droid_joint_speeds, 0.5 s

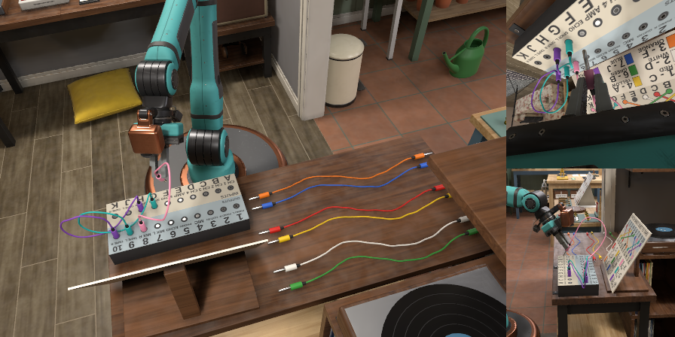R joints 4 -31 129 1 45 -1, 474 -24 962, 60 -3 -80, 6 100 1, 13. Camera 1148 280 1726, -67 -7 -74, -5 100 -6

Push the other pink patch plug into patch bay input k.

[0.71, 0.11, 0.07, 1.40, -0.06, -1.90, 1.00]
